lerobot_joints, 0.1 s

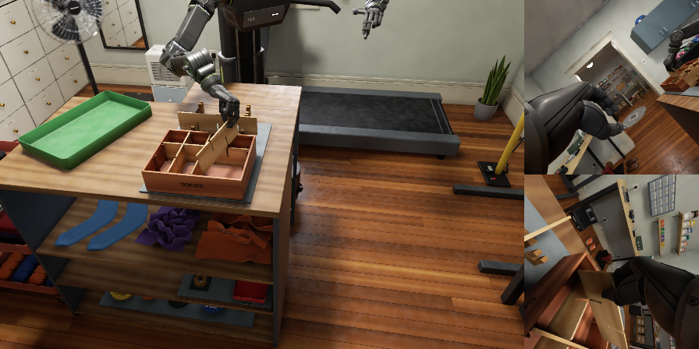R joints 36 47 -11 81 59 -63 -54, 631 -426 717, 39 -31 -86, 71 70 7, 0, tips 15 35 104, 19 46 105, 5 44 104, -9 36 47, -18 36 42. L joints 120 77 -133 118 31 12 57, 517 200 832, 46 -53 -71, -47 53 -70, 20, tips 13 -23 104, 19 -55 106, 6 -55 105, -8 -34 55, -18 -33 50. Torso joints 756. Base. Camera 1516 -810 1320, -67 37 -64, 50 86 -2
{"right_j1.pos": 36.3, "right_j2.pos": 47.0, "right_j3.pos": -11.5, "right_j4.pos": 80.8, "right_j5.pos": 58.7, "right_j6.pos": -63.0, "right_j7.pos": -53.6, "right_grip.pos": 0, "right_thumb_x.pos": 15.0, "right_thumb_y.pos": 34.6, "right_thumb_z.pos": 104.5, "right_index_x.pos": 19.1, "right_index_y.pos": 46.2, "right_index_z.pos": 105.2, "right_middle_x.pos": 5.4, "right_middle_y.pos": 43.5, "right_middle_z.pos": 104.2, "right_ring_x.pos": -8.7, "right_ring_y.pos": 36.0, "right_ring_z.pos": 46.9, "right_little_x.pos": -18.5, "right_little_y.pos": 35.6, "right_little_z.pos": 42.4, "left_j1.pos": 120.2, "left_j2.pos": 77.1, "left_j3.pos": -132.7, "left_j4.pos": 117.8, "left_j5.pos": 30.8, "left_j6.pos": 11.9, "left_j7.pos": 57.0, "left_grip.pos": 24, "left_thumb_x.pos": 12.8, "left_thumb_y.pos": -23.2, "left_thumb_z.pos": 104.2, "left_index_x.pos": 19.4, "left_index_y.pos": -55.4, "left_index_z.pos": 105.6, "left_middle_x.pos": 5.7, "left_middle_y.pos": -55.4, "left_middle_z.pos": 105.1, "left_ring_x.pos": -8.5, "left_ring_y.pos": -33.7, "left_ring_z.pos": 55.1, "left_little_x.pos": -18.4, "left_little_y.pos": -33.2, "left_little_z.pos": 49.7, "t1.pos": 756.0, "forward.pos": 0.0, "left.pos": 0.0, "turn_left.pos": 0.0}

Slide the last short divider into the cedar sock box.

{"right_j1.pos": 37.4, "right_j2.pos": 47.3, "right_j3.pos": -12.4, "right_j4.pos": 79.9, "right_j5.pos": 60.2, "right_j6.pos": -64.1, "right_j7.pos": -57.6, "right_grip.pos": 0, "right_thumb_x.pos": 17.0, "right_thumb_y.pos": 66.6, "right_thumb_z.pos": 86.5, "right_index_x.pos": 16.1, "right_index_y.pos": 28.8, "right_index_z.pos": 96.4, "right_middle_x.pos": 4.0, "right_middle_y.pos": 32.1, "right_middle_z.pos": 97.1, "right_ring_x.pos": -9.0, "right_ring_y.pos": 35.4, "right_ring_z.pos": 46.8, "right_little_x.pos": -18.1, "right_little_y.pos": 35.6, "right_little_z.pos": 42.3, "left_j1.pos": 120.2, "left_j2.pos": 77.1, "left_j3.pos": -132.7, "left_j4.pos": 117.8, "left_j5.pos": 30.8, "left_j6.pos": 11.9, "left_j7.pos": 57.0, "left_grip.pos": 25, "left_thumb_x.pos": 13.0, "left_thumb_y.pos": -23.3, "left_thumb_z.pos": 104.2, "left_index_x.pos": 19.2, "left_index_y.pos": -55.3, "left_index_z.pos": 105.7, "left_middle_x.pos": 5.7, "left_middle_y.pos": -55.5, "left_middle_z.pos": 105.1, "left_ring_x.pos": -8.5, "left_ring_y.pos": -33.6, "left_ring_z.pos": 55.1, "left_little_x.pos": -18.1, "left_little_y.pos": -33.4, "left_little_z.pos": 48.9, "t1.pos": 756.0, "forward.pos": 0.1, "left.pos": 0.0, "turn_left.pos": 0.0}
